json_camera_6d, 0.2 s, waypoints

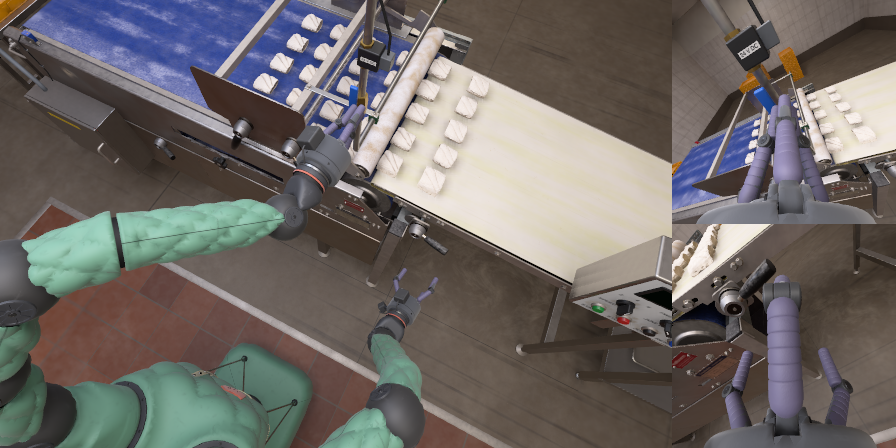R 260 172 1082, 57 -59 57, 80 56 -22, 102. L 39 -206 660, 51 -80 32, 86 47 -18, 7. Camera 1919, 1 -37 -93
{"right": {"position": [0.260, 0.172, 1.082], "rotation": [0.188, -0.582, -0.791, 0.801, 0.558, -0.219], "gripper": 0.102}, "left": {"position": [0.039, -0.206, 0.660], "rotation": [0.008, -0.367, -0.930, 0.862, 0.474, -0.180], "gripper": 0.007}}

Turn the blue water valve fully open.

{"right": {"position": [0.261, 0.175, 1.081], "rotation": [0.191, -0.580, -0.792, 0.800, 0.560, -0.217], "gripper": 0.102}, "left": {"position": [0.021, -0.153, 0.641], "rotation": [0.012, -0.367, -0.930, 0.863, 0.473, -0.175], "gripper": 0.042}}
